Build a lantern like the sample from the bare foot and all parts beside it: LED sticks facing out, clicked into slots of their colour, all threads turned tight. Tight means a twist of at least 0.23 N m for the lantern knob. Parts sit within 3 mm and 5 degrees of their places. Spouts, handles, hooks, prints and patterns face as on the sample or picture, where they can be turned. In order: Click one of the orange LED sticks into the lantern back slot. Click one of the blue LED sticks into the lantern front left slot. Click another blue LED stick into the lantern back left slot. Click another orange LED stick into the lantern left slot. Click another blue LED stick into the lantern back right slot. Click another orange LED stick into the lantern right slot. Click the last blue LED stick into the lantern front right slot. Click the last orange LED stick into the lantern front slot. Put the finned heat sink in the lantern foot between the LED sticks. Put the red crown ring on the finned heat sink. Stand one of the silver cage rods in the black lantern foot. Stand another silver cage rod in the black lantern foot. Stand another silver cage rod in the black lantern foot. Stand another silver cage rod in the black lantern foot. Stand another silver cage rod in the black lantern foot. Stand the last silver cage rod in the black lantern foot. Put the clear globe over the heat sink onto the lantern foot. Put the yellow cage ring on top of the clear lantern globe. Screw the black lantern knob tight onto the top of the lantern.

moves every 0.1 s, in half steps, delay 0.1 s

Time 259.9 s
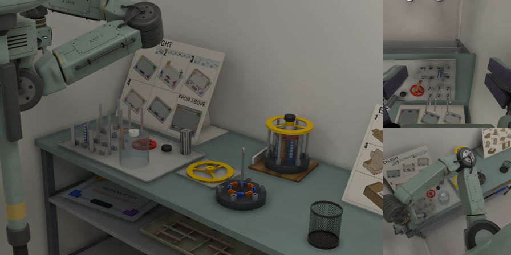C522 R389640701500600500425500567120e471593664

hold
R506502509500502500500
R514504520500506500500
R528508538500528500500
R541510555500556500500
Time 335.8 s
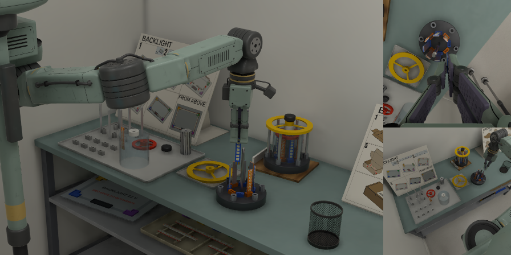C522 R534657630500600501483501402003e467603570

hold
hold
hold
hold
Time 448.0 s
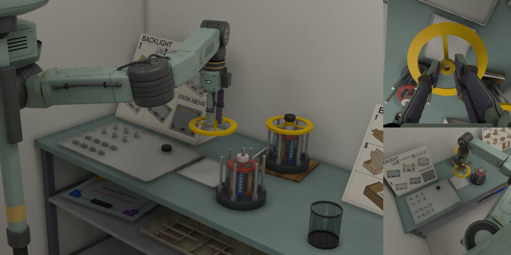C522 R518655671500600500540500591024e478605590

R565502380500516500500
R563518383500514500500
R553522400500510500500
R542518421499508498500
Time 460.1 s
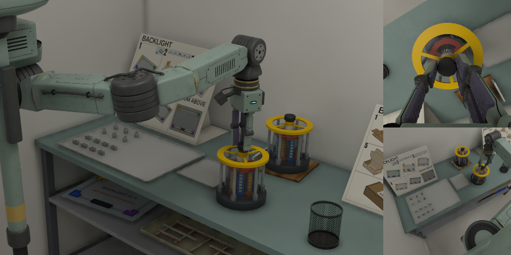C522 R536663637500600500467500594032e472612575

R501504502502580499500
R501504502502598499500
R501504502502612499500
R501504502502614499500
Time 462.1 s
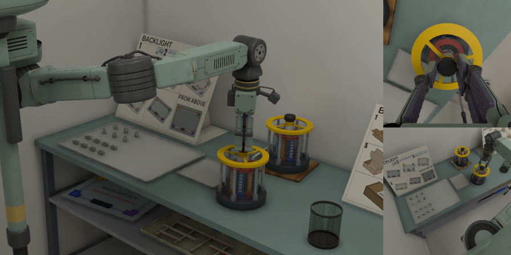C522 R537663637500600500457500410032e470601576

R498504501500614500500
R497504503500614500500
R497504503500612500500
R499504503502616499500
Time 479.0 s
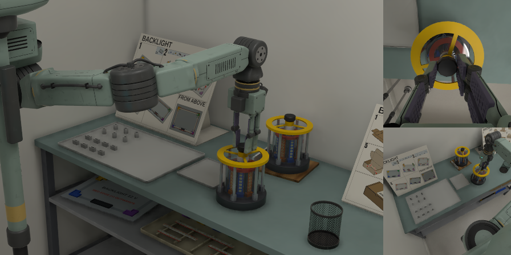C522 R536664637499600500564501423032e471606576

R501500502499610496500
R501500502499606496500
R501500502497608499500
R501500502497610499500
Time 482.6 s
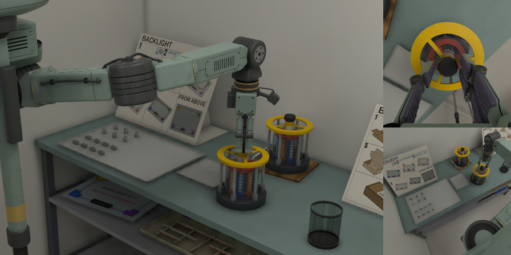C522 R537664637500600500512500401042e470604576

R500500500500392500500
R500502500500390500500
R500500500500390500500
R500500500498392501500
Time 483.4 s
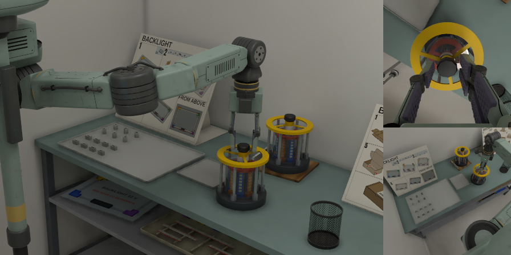C522 R537664637500600500598500519042e471609575

R500500500498394501500
R500500500498392501500
R500500500500392500500
R500500500500390500500
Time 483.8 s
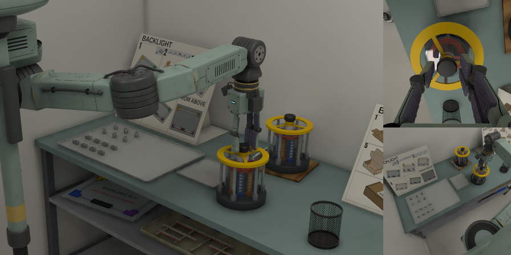C522 R537664637500600500557500582042e471610575

R500500500498392501500
R501500502498392501500
R500500500500392500500
R499500498500394500500
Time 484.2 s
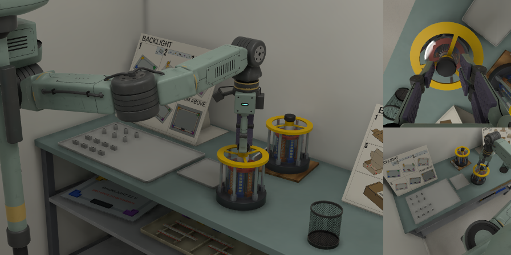C522 R537664637500600500494500600042e471612575

R499500498500408500500
R500500500498426501500
R501500502498456501500
R501500502500482500500
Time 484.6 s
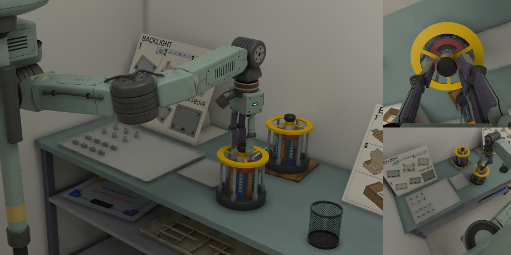C522 R537664637500600500445500583042e472612575

R500500500
hold
R500500500500500500481
hold
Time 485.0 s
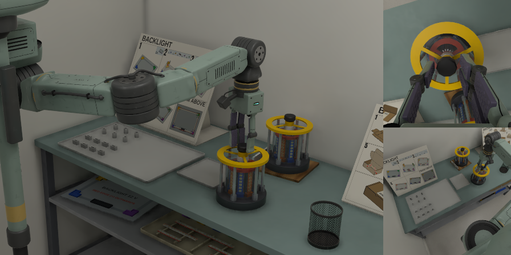C522 R537664637500600500443500582041e472613575

hold
hold
hold
hold
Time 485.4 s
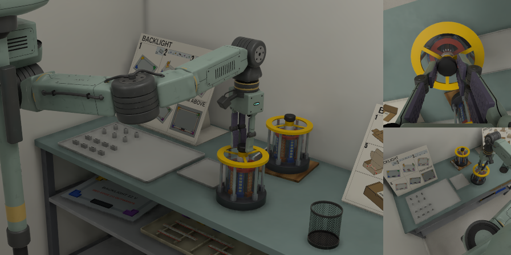C522 R537664637500600500443500582032e472613575

R498500501500502500500
R498500501500520500500
R498500501500542500500
R498500501500570500500
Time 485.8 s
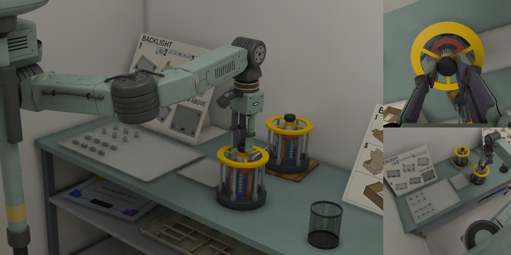C522 R537664637500600500455500589031e472612575

R498500501500594500500e500502500
R498500501502606499500
R498500501502610499500
R499500503502610499500
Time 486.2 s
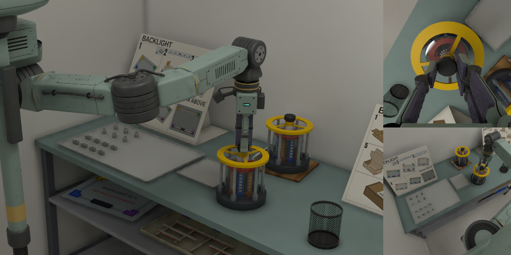C522 R537664637500600500523500597031e472612575

R499500503502610499500
R499500503502610499500
R499500503502612499500
R499500503501610497500
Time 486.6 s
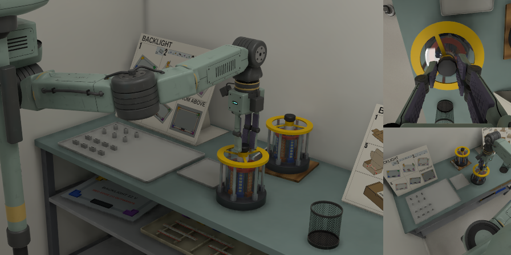C522 R537664637499600499584501554031e472610576

R499500503501612497500
R499500503501610497500
R499500503501612497500
R499500503501608497500
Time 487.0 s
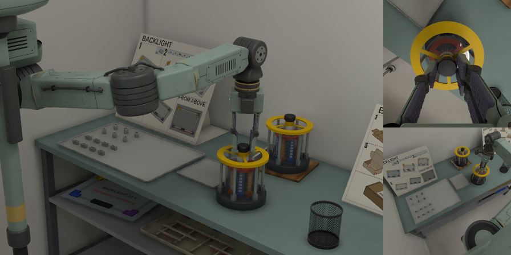C522 R537664637499600500598501480031e471608576

R499500503501610497500
R499500503501610497500
R501500502499610496500
R501500502499612498500
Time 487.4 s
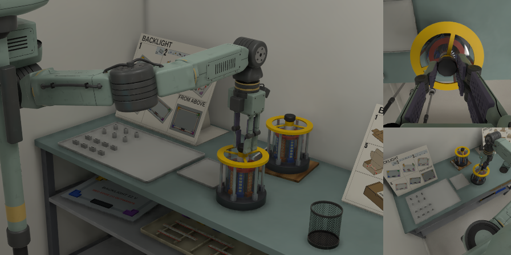C522 R537664637499600500557501418031e471606576

R501500502499612498500
R501500502499610498500
R501500502499608498500
R501500502499610498500
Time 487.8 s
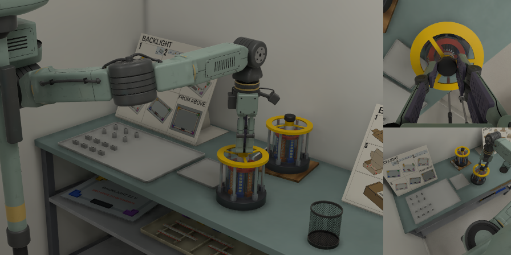C522 R537664637499600501474501403031e470603576

R501500502497608499500e500490504
R501500502497612499500
R501500502497612499500
R500500500500608500500
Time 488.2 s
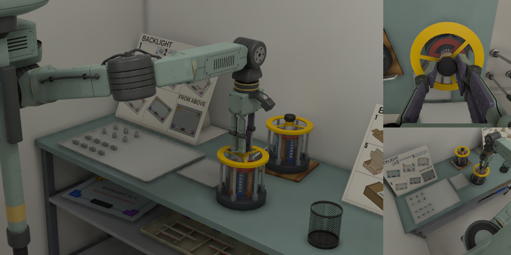C522 R537664637500600500419500442031e470600576

R500500500500608500500
R500500500500608500500
R500500500500610500500
R500500500500594500500
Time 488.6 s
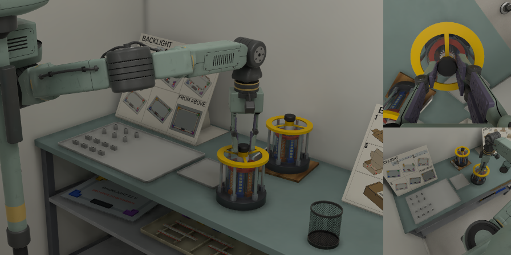C522 R537664637500600500401500514031e469596577

R500500500500574500500
R498500501500544500500
hold
R498500501500504500500
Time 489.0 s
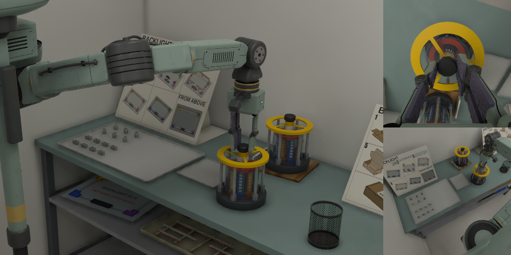C522 R537664637500600500412500548031e469594578

hold
hold
R498500501500498500510
hold
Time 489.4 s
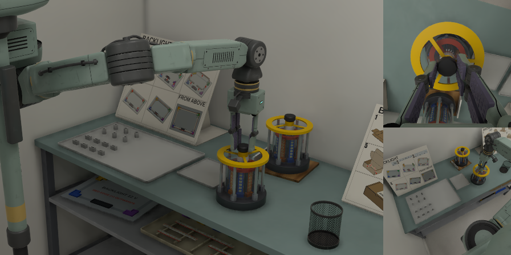C522 R536664637500600500412500548035e469594578

R500500500
hold
hold
R500500500500482500500
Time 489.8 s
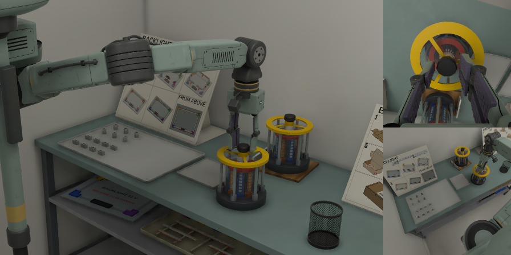C522 R537664637500600500412500548042e469594578

R500500500500456500500
R500500500500428500500
R500500500500408500500
R500500500500394500500
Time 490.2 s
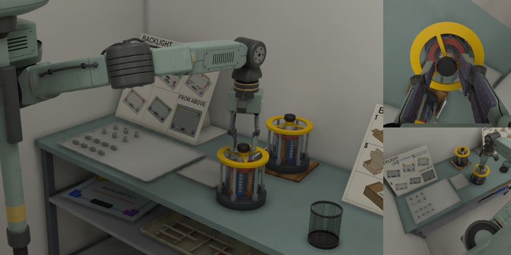C522 R537664637500600500400500504041e469596577

R500500500498392501500
R500500500498392501500
R500500500500392500500
R500502500500392500500
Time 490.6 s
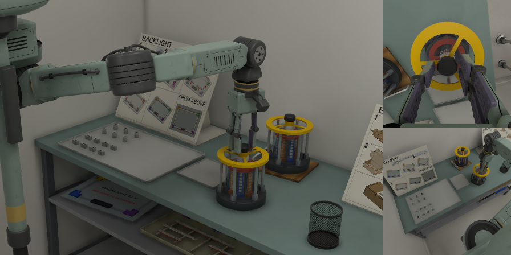C522 R536664637500600500425500434041e470600577

R500500500500390500500
R500500500500392500500
R500500500500392500500e506522498
R500500500500392500500
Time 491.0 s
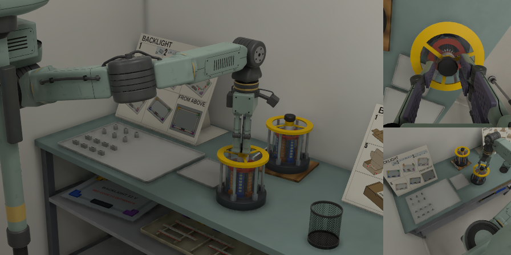C522 R537664637500600500493500400041e470603576

R500500500500392500500
R500500500498390501500
R500500500498392501500
R501500502500392500500
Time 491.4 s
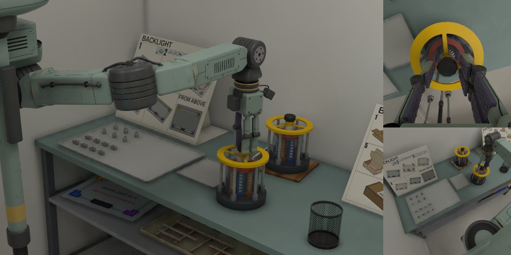C522 R537664637500600500564500423041e471606576

R500500500500392500500
R499500498500392500500
R500500500498392501500
R500500500498392501500
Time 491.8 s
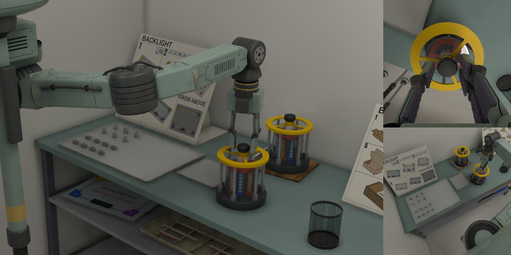C522 R537664637500600500599500490041e471608575

R501500502500392500500
R500500500500388500500
R499500498500392500500
R500500500498390501500
